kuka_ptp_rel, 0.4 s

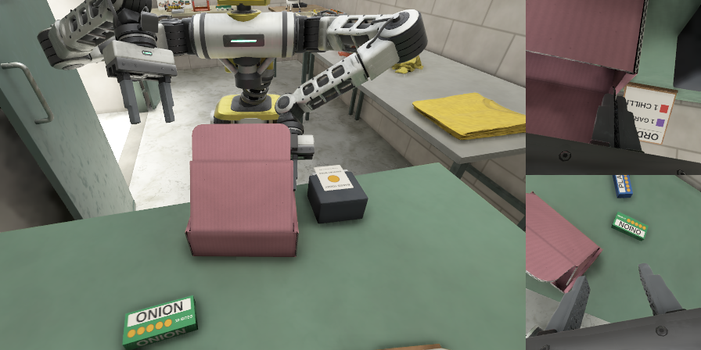R joints 95 44 -70 109 76 -89 9, 506 -142 310, 53 16 -83, 71 -61 34, 58. L joints 102 31 -131 127 -162 76 120, 478 123 115, 83 -1 -55, 2 100 2, 2. Torso joints 377. Base. Camera 968 77 537, -78 -3 -62, -2 100 -2

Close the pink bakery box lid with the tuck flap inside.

R: PTP_REL {A1 1.30, A2 -14.01, A3 -2.38, A4 -15.96, A5 8.35, A6 -1.94, A7 -17.89}
R: GRIP(66.8)
L: PTP_REL {A1 -0.06, A2 -0.03, A3 -0.01, A4 -0.04, A5 -0.04, A6 0.01, A7 0.02}
L: GRIP(0.0)
